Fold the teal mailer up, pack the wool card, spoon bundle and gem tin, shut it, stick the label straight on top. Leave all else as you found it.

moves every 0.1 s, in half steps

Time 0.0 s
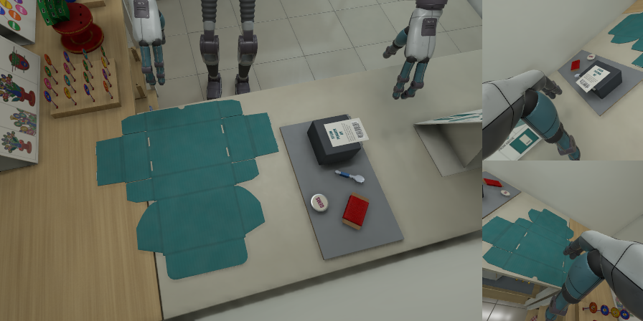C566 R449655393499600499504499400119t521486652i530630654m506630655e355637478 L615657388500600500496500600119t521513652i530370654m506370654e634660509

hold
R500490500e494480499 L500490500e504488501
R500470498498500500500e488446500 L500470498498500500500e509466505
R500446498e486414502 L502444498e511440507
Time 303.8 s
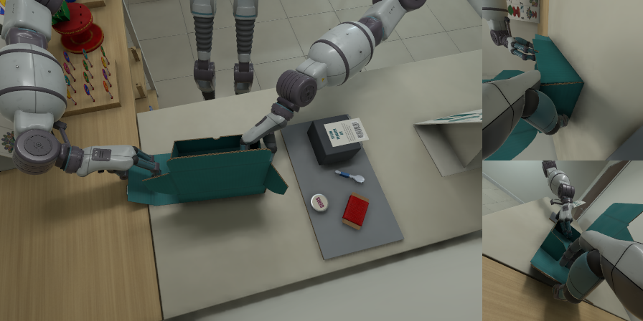C566 R437691321530595493595471513041t522529652i529588654m506594653e372627422 L523697328515565425599494515003t520453652i528429653m505430653e622640446

R500496498t501512498i500493499m500495500
R500496498500500498500t501509498i500495499m500497500
R500496498500500498500t499500500i500502500m500501500
R500496498t500512497i500490498m500490499
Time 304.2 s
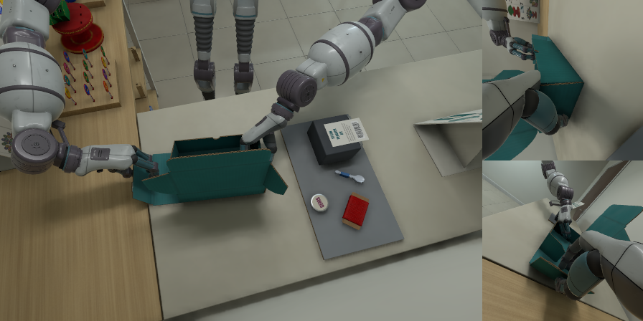C566 R437690321531595494594470513023t523541650i529580652m506589653e372626422 L523697328515565425599494515003t520453652i528429653m505429653e622640446

R500496498t500509498i500492499
R500496498t501514496i500489498m500490499
R502496498t500504499i500498500m500497500
R502498498498500500500t500503499i500499500
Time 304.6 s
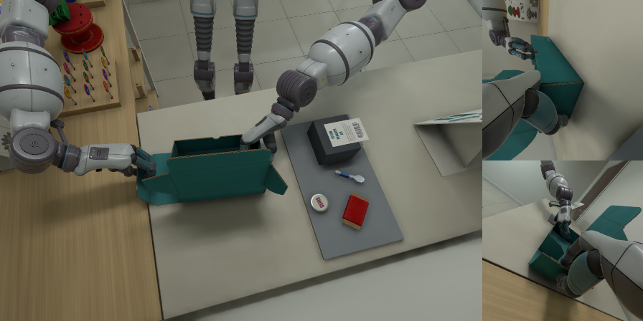C566 R437688321531595494594470513005t523549648i529570650m506578652e372626422 L523697328515565425599495515003t520453652i528429653m505429653e622639446

R502498498498500502500t501507497i500497499m500499499
R502500500498500502500
R502500498498500502500t501514495i500490497m500491498
R502500498498500502500t501513496m500492499
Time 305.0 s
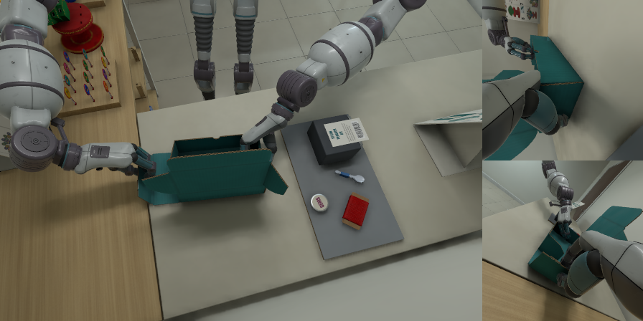C566 R437688321530595492595471513002t523551648i529570651m506576651e371626423 L523697328515565425599495515003t520453652i528429653m505429653e623639446

R502498498498500502500t501513496i500489497m500493500
R502498500498500502500t501514495i500487496m500495500
R502500500t501516495i500486496m500495500
R502500498500502504500t501517494i500486495m500495499
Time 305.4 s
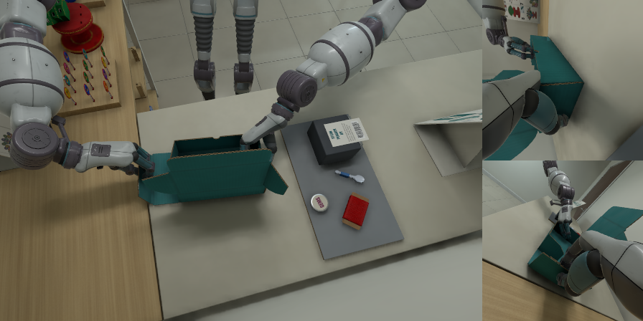C566 R438687321529595491595472514000t523551649i530568652m506570652e370625424 L523697328515565425599495515003t520453652i528429653m505429653e623639446

Rt502519493i499485495m500495499
R500500498498500502500t502520492i499484494m500494498
Ri499483494m500493498
Rt502522491m500493497
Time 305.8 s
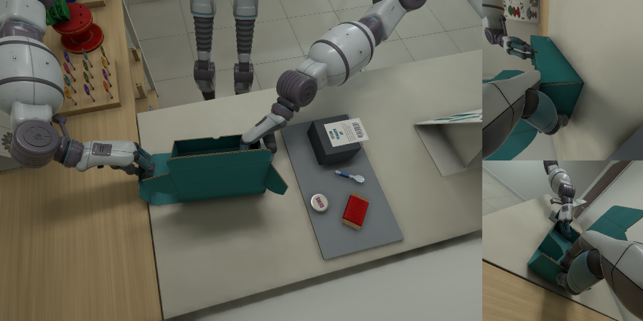C566 R438687321527596490596474513000t523550650i530568653m506569653e369625424 L523697328515565425599494515003t520453652i528429653m505429653e622640446

hold
Rt502524490i499483492m501493497
hold
hold
R510476500500500508500
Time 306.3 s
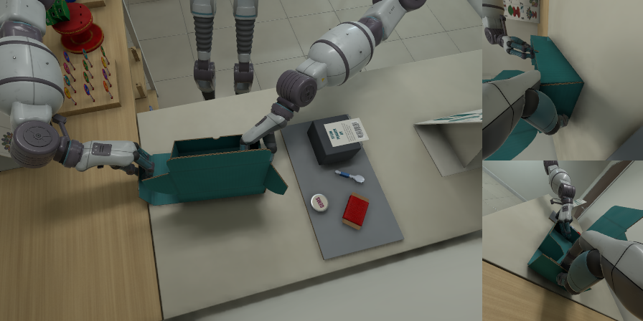C566 R438687321527596490596474513000t522550651i528567653m506568653e369625424 L523697328515565425599494515003t520453652i528429653m505429653e622640446

R520452502498502518500
R532440502496502528500
R542452505498500534500
R552460505498500536500e502450466
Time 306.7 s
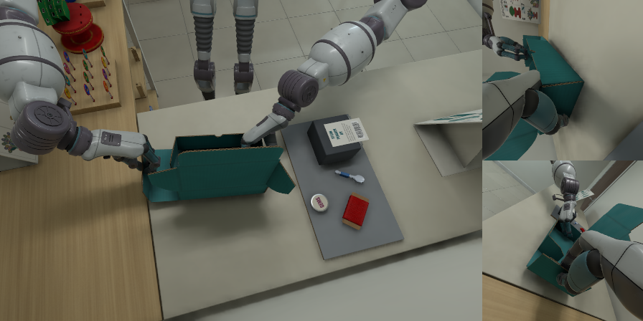C566 R442678322510599487599491513000t522550651i527567653m506568653e366618422 L523696328514565425599495514003t521453652i528429653m505431653e623639446

R558464505498500536500e511450462
R564468505498500536500
R568472505498500534500
R574480507498498532500
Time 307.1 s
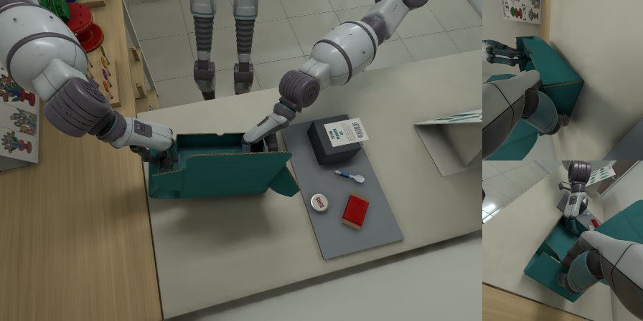C566 R452671324485598484598517512000t522550651i527568653m506570654e370609414 L524696328513565425599496514003t522454652i528429653m505431653e624638446

R570486507498498528500t503521492i502484494
R544494505500498510500t503515495i502488496m500494497
R508500500500500492500t502510497i501493498m500496498
R484508498502500482500t500505498i499498499m500499499
